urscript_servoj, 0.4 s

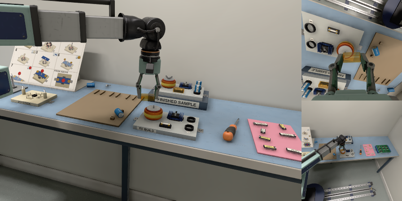R joints -40 90 91 91 0 -90 -68, 540 416 110, 0 0 -100, -95 -32 0, 48. Torso joints 700. Base. Camera 734 -294 388, -23 90 -38, 96 27 6
servoj([-0.7020, 1.5680, 0.091, 0.091, 0.0051, -1.5676, -1.1947])
rq_move(126)
set_torso([0.700])
set_base([0.000, 0.000, 0.0000])

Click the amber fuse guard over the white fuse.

servoj([-0.5855, 1.5113, 0.111, 0.111, -0.0007, -1.5067, -1.0178])
rq_move(143)
